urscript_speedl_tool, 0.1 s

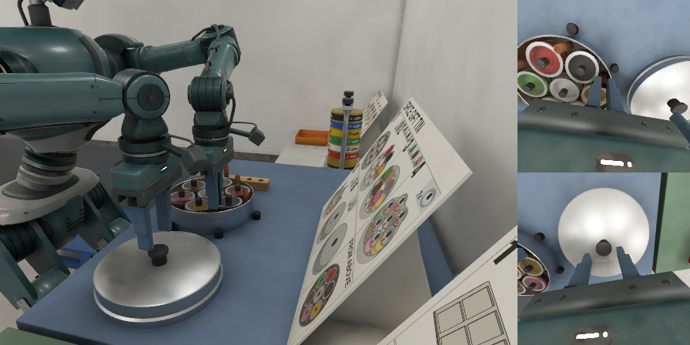R -158 275 454, -1 100 0, -25 0 -97, 45. L -86 297 612, 1 100 0, -27 0 -96, 10. Base. Camera 365, 0 36 93, 100 0 0

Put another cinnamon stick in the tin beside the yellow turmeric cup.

speedl(in_tool([0.000, 0.000, 0.000, 0.00, 0.00, 0.00]), a=5) # right
rq_move(150) # right
speedl(in_tool([-0.001, 0.001, 0.004, 0.00, 0.00, -0.04]), a=5) # left
rq_move(196) # left
set_base([0.000, 0.000, 0.00])
